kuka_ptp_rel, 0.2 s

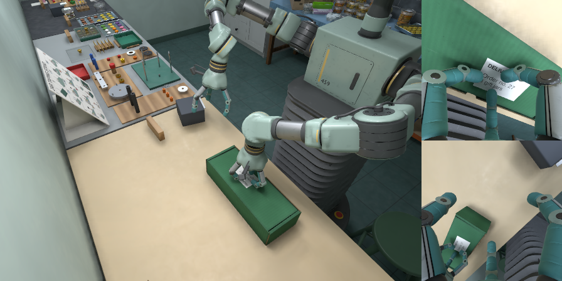R joints 126 53 -126 124 -112 80 45, 458 -273 200, 24 0 -97, -97 3 -24, 119, tips 0 -68 147, 59 34 146, -59 34 147. L joints 103 10 -117 92 -101 77 23, 501 15 91, 3 0 -100, 85 -53 2, 30, tips 0 23 133, 20 -11 132, -20 -12 132. Torso joints 331. Base. Camera 891 365 805, -39 -58 -72, -82 58 -2

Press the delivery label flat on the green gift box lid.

R: GRIP(119.9)
L: PTP_REL {A1 -0.26, A2 -2.32, A3 0.56, A4 -1.76, A5 0.41, A6 0.51, A7 0.39}
L: GRIP(30.6)
